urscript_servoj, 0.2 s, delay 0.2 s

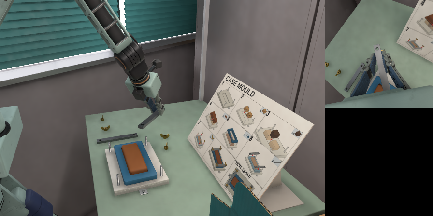R joints -7 29 -4 120 -99 -23 -115, 552 137 152, 39 39 -83, 71 -71 0, 19. Torso joints 394. Base. Camera 302 -709 568, 28 86 -42, 95 -31 -1
servoj([-0.1255, 0.5069, -0.0663, 2.0955, -1.7303, -0.4040, -2.0117])
rq_move(220)
set_torso([0.394])
set_base([0.000, 0.000, 0.0000])

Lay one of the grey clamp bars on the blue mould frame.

servoj([-0.1282, 0.5098, -0.0700, 2.0897, -1.7439, -0.4065, -1.9963])
rq_move(255)
set_base([-0.041, 0.000, 0.0000])
